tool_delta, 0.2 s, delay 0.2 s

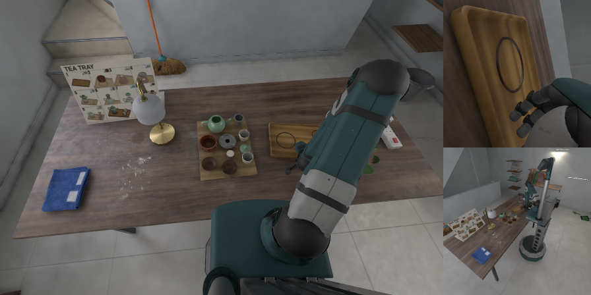R 399 811 422, 53 85 5, -9 0 100, 36, tips 16 24 124, 23 82 126, 4 69 125. Base. Head 0 60. Camera 847, 0 87 50, 100 0 0

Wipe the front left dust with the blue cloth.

R520514444496508497494t500500500i498488499m501500500
